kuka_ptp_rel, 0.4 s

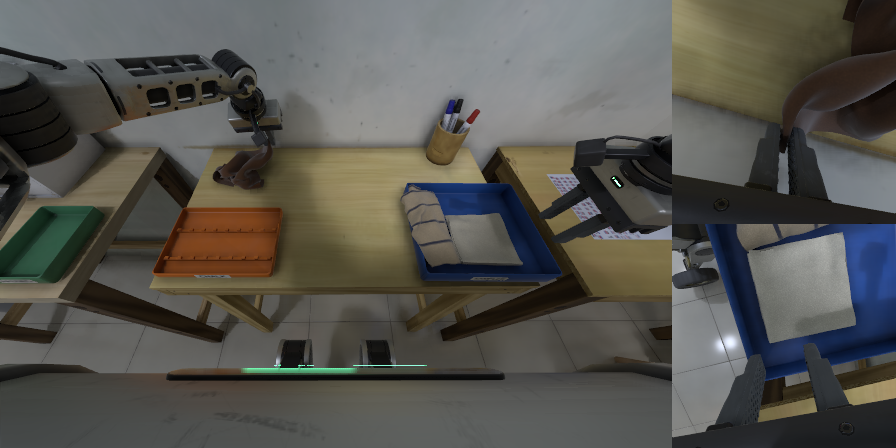R joints 111 94 -111 125 92 -86 -59, 320 -373 132, 6 9 -99, 100 -1 6, 36. L joints 87 26 -102 63 -101 59 -133, 642 183 66, 38 -1 -92, -7 100 -3, 9. Torso joints 336. Base. Head 0 56. Camera 111 0 447, 56 0 -83, 0 -100 0

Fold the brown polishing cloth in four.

R: PTP_REL {A1 0.70, A2 -1.82, A3 1.33, A4 -1.52, A5 3.24, A6 -1.52, A7 0.38}
L: PTP_REL {A1 4.47, A2 3.71, A3 1.21, A4 7.25, A5 0.89, A6 5.24, A7 6.85}
L: GRIP(4.9)
